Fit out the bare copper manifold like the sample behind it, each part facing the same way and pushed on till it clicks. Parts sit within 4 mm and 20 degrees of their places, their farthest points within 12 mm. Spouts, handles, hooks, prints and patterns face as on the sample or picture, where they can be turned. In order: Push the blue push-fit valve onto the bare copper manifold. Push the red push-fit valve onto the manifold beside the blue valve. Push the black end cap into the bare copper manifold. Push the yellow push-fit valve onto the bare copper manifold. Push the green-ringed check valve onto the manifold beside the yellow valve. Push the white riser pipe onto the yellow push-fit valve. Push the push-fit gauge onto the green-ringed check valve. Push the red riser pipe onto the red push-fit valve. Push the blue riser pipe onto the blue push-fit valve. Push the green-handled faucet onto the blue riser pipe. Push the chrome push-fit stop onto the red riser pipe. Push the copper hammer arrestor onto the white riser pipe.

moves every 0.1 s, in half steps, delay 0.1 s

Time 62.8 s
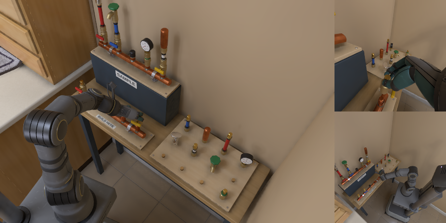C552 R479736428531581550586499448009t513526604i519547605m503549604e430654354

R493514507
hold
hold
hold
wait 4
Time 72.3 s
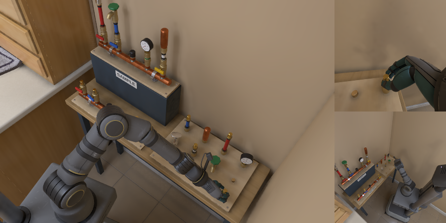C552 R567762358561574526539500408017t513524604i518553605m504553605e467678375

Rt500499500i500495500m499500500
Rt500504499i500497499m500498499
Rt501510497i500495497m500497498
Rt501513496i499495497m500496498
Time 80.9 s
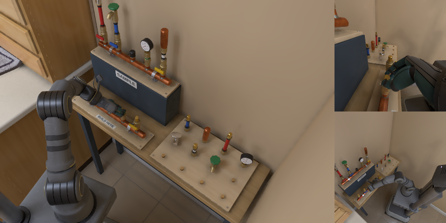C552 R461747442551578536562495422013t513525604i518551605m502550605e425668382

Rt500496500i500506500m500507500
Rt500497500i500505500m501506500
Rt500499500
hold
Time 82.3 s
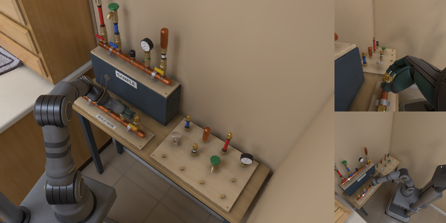C552 R474738433551578536561496421028t513519604i518560606m503559605e430660370

R630514445502504500500
R626520439504504499500
R622526436504506499500
R619532435
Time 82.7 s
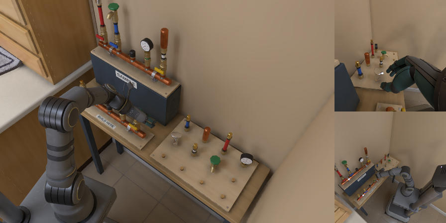C552 R496739423552577536559498420028t513519604i518560606m503559605e435659367

R615538432502504500500
R610544429502504500500
R604552430504504499500
R599558433502504500500
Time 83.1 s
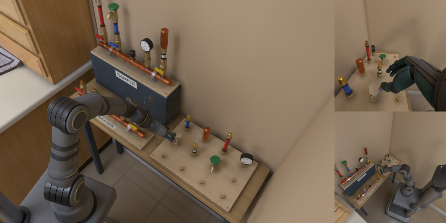C552 R517746412553577536557499418028t513519604i518560606m503559605e441660368

R581560449
R563552467502502500500
R538534484
hold
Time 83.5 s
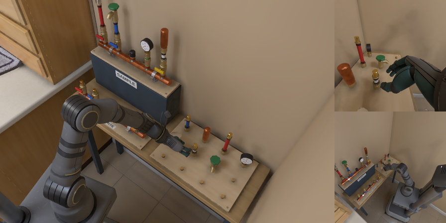C552 R532756402554576536556500417028t513519604i518560606m503559605e448665373

R506504499500500500500
R500500500
hold
R500502502
R510510508e501510516
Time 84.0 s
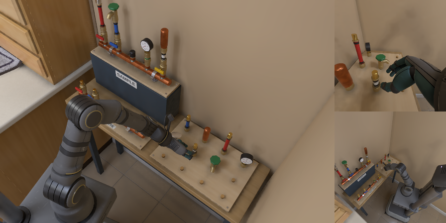C552 R534758401554576536555500417028t513519604i518560606m503559605e449666375

R517520515
R527532521
R531538522t500503500i500496500m500498500
R531538520t500505500i500494500m500496500
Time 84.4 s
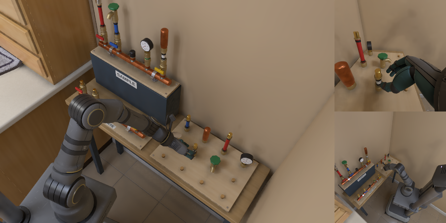C552 R536761403554576536555500417028t513519604i518560606m503559605e450669378

R526530517i500494500m500496500
Rt500504500i500494499m500496500
R507508505t500503500i500494499m500496500
Rt500503500i500495500m500496500
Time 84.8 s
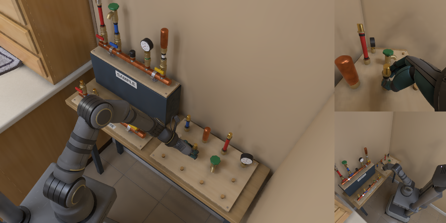C552 R541767406554576536555500417018t513524604i518553605m503555605e454675383

R500500500t500503500m500495500
Rt500499500i499502500m500495500
Rm500495500
Rt500502499i499497499m501500500
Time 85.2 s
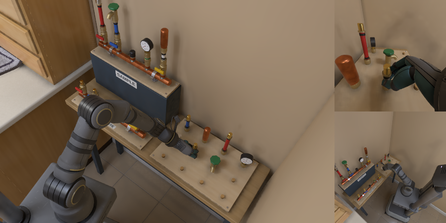C552 R541767406554576536555500417013t513525605i518551606m503550605e454675383

Rt500508499i500493499m500499499
Rt500509498i500492498
Rt501509498m500497498
R500498502i500493498
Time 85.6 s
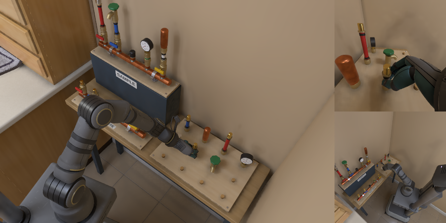C552 R541767406554576536555500417011t513526604i518550606m503550605e454675383

Rt501509498
Rt501509497m500498499
Rt501510497
hold
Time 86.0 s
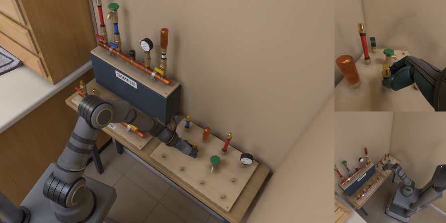C552 R541767406554576536555500417010t513526604i518549606m503549605e454675383

hold
R500480500i499492497
R496460501t502510497m500497499
R481436506
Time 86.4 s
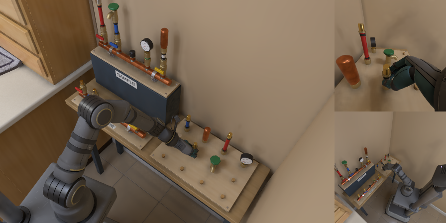C552 R541765406554576536555500417010t512527604i518549606m503549605e454673381

R458424515500496500500t502511497i499492497
R434420526500494500500t502512496i499491496
R417426531498492502500t502513496i499490496
R405434534498492502500
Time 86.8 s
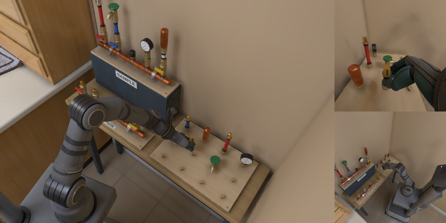C552 R533752409553576537557500418010t513527604i518549605m503549605e447664373

R399438535498492502500
R395442538498490502500
R395444538498490502500
R396448540496490503500
